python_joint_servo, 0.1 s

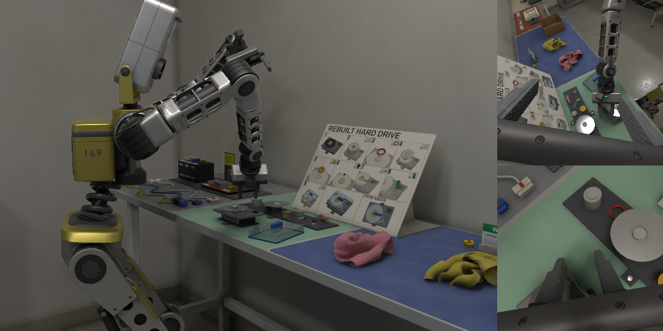R joints 123 4 -141 106 -6 7 -60, 412 73 872, 11 60 -80, 99 -16 1, 39. L joints 102 47 -52 77 -50 93 -60, 450 170 1258, 9 -84 -53, -91 15 -39, 110. Torso joints 344. Base. Camera -43 -1687 1259, 25 96 -16, 97 -25 0
right.servo_j([2.148, 0.078, -2.463, 1.849, -0.109, 0.123, -1.045])
right.gripper.move(0.039)
left.servo_j([1.787, 0.825, -0.904, 1.339, -0.870, 1.616, -1.042])
left.gripper.move(0.110)
torso.move(0.344)
base.move(0.000, 0.000, 0.000)

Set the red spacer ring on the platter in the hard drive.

right.servo_j([2.090, -0.055, -2.456, 1.564, -0.130, 0.361, -1.048])
